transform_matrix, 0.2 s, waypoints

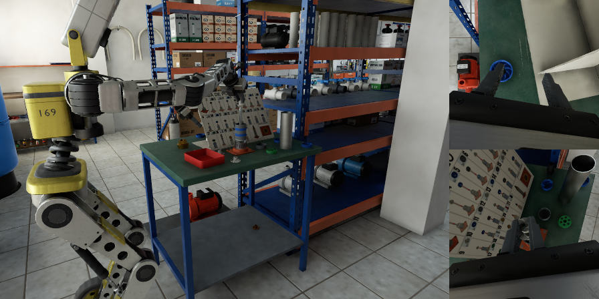R 675 83 250, 57 42 -71, 59 -81 0, 15. L 575 390 87, 65 -12 -75, -17 -99 1, 68. Base. Camera 50 -1095 426, 40 87 -30, 91 -42 -2
right matrix: 0.570 0.592 0.570 0.675 0.420 -0.806 0.417 0.083 0.706 0.002 -0.708 0.250; gripper: 0.015
left matrix: 0.742 -0.172 0.648 0.575 -0.126 -0.985 -0.117 0.390 0.659 0.006 -0.753 0.087; gripper: 0.068
base: 0.000 0.000 0.000

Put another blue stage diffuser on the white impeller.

right matrix: 0.571 0.592 0.569 0.675 0.420 -0.806 0.417 0.082 0.705 0.001 -0.709 0.250; gripper: 0.009
left matrix: 0.747 -0.128 0.653 0.596 -0.093 -0.992 -0.089 0.425 0.659 0.006 -0.752 0.066
base: -0.001 0.000 0.000
